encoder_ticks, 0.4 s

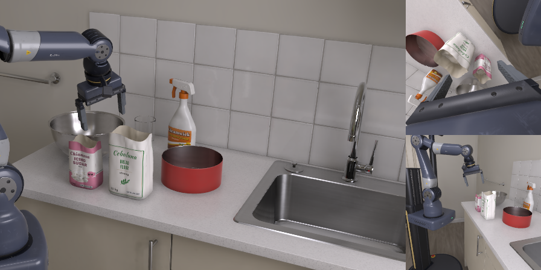R joints -15 -4 99 13 73 86, 361 133 266, 16 27 -95, -94 -26 -23, 110. Torso joints 527. Camera -10 -1306 762, 40 85 -34, 91 -41 6
1877,1998,3171,2201,2876,3022,110,527

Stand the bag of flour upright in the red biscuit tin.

1735,2063,3112,2014,2891,3082,110,527
